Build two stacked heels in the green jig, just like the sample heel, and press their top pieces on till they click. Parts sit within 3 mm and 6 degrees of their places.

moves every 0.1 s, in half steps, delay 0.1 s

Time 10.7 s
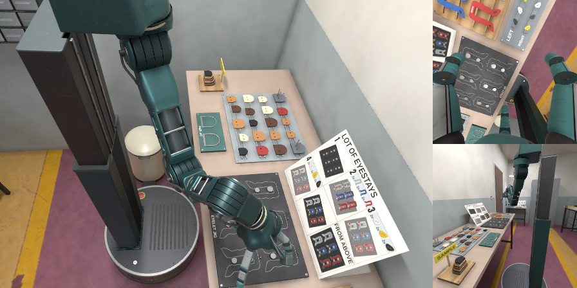C553 R542682303511598482401510497148t500416653i573542653m427542653e495674354

B502500509
B504500518
B505500528
R504500502 B506500536
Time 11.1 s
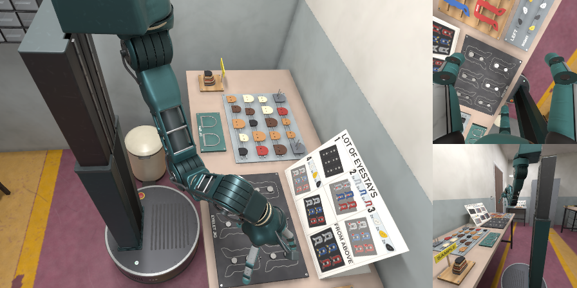C553 R548682308512598483401510493148t500416653i573542653m427542653e498674356

B508500545
R502500502 B510500552
R502500502 B511501559
B512501567
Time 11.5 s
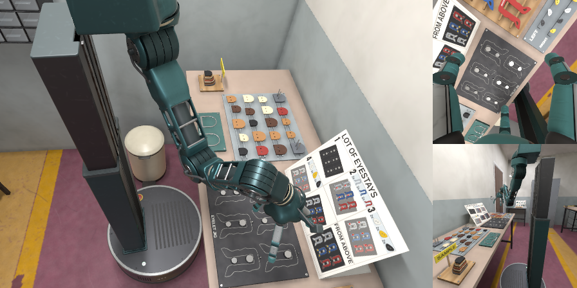C553 R564682325514598485403510478148t500416653i573542653m427542653e508674365

R502500502 B513501572
B514501576
B515501580
B515501583
